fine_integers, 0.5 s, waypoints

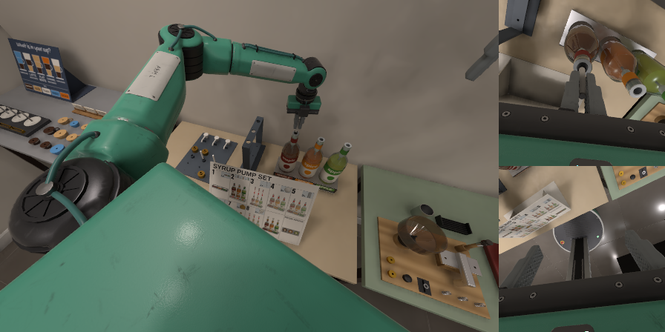R 485 -127 710, 0 0 -100, 0 -100 0, 110. L 676 199 337, 1 -1 -100, 50 -86 2, 8. Base. Head 35 54. Camera 116 41 827, 47 33 -82, 57 -82 0
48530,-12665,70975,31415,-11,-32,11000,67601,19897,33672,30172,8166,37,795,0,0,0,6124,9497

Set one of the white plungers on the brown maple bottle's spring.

48540,-12618,70978,31413,-11,-45,11000,67637,19955,32535,30195,8185,52,4,-4,5,3,6116,9494
